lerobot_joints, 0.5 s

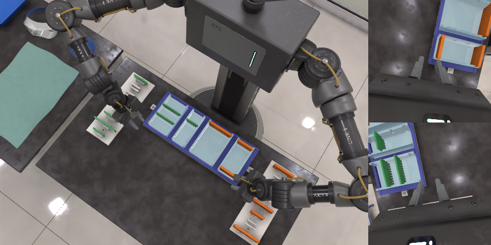R joints 82 47 -115 115 -41 -5 -120, 425 -202 88, 0 43 -90, 100 0 0, 30. L joints 80 56 -114 116 -42 -3 -127, 406 255 86, 0 -44 -90, -100 0 0, 30. Torso joints 871. Base. Camera 712 204 1454, -27 -18 -95, -57 82 1
{"right_j1.pos": 82.1, "right_j2.pos": 47.0, "right_j3.pos": -114.8, "right_j4.pos": 114.7, "right_j5.pos": -40.6, "right_j6.pos": -5.1, "right_j7.pos": -119.9, "right_grip.pos": 27, "left_j1.pos": 80.4, "left_j2.pos": 56.1, "left_j3.pos": -113.7, "left_j4.pos": 116.3, "left_j5.pos": -41.6, "left_j6.pos": -3.2, "left_j7.pos": -127.1, "left_grip.pos": 27, "t1.pos": 870.9, "forward.pos": 0.0, "left.pos": 0.0, "turn_left.pos": 0.0}

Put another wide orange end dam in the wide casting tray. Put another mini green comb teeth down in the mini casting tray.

{"right_j1.pos": 85.4, "right_j2.pos": 49.8, "right_j3.pos": -117.3, "right_j4.pos": 95.4, "right_j5.pos": -41.3, "right_j6.pos": 12.4, "right_j7.pos": -134.2, "right_grip.pos": 27, "left_j1.pos": 83.9, "left_j2.pos": 55.4, "left_j3.pos": -115.3, "left_j4.pos": 92.5, "left_j5.pos": -44.0, "left_j6.pos": 15.9, "left_j7.pos": -141.7, "left_grip.pos": 27, "t1.pos": 871.3, "forward.pos": 0.0, "left.pos": 0.0, "turn_left.pos": 0.0}
